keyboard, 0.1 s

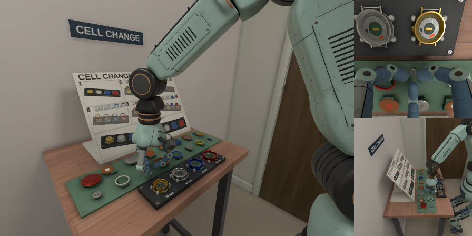R -71 297 412, -1 100 0, -97 -1 -24, 17, tips 0 -16 132, 14 8 133, -14 8 133. Base. Camera 1179, 1 31 95, 100 -3 0

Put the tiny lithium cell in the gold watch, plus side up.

> f4
